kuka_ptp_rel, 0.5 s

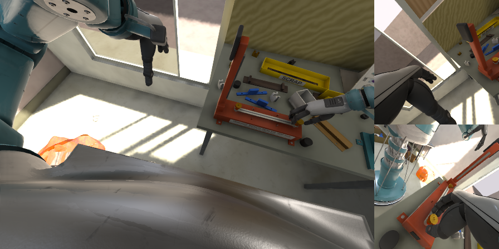R joints 80 63 -95 78 126 -64 -90, 458 -349 883, 0 -1 -100, -1 100 -1, 32, tips 15 23 125, 24 70 126, 6 70 126. L joints 81 42 -53 142 63 -115 81, 387 158 1107, 0 0 -100, -100 0 0, 96, tips 15 12 123, 21 -106 124, 4 -106 125. Torso joints 326. Base. Camera 121 14 1360, 42 10 -90, 24 -97 0

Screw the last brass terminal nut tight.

R: PTP_REL {A1 4.69, A2 -18.61, A3 -5.28, A4 -17.94, A5 -10.03, A6 -31.21, A7 -46.53}
R: GRIP(32.3)
L: PTP_REL {A1 0.21, A2 -0.10, A3 0.13, A4 0.00, A5 0.24, A6 -0.18, A7 0.08}
SET_torso({t1 -1.0})
